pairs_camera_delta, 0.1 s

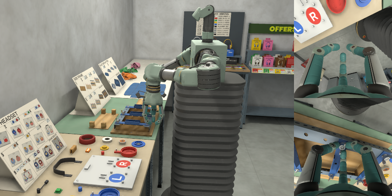R 21 96 1883, -1 96 29, -36 26 -89, 17, tips 0 -19 147, 14 7 146, -12 8 146. L 31 112 1410, -1 96 29, 6 -29 96, 21, tips 0 19 146, 16 -9 147, -16 -9 147. Base. Camera 702, 1 -96 -29

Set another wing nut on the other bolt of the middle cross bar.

R: position x=+0 y=+0 z=+0 grip=+3 thumb thumb_x=+0 thumb_y=-1 thumb_z=+0 index index_x=+1 index_y=+1 index_z=+0 middle middle_x=-2 middle_y=+0 middle_z=+0 | L: position x=+0 y=+0 z=+0 thumb thumb_x=+0 thumb_y=+0 thumb_z=+1 index index_x=+0 index_y=+0 index_z=+0 middle middle_x=+0 middle_y=+0 middle_z=+0 | base forward=+0 left=+0 turn_left=+0.0
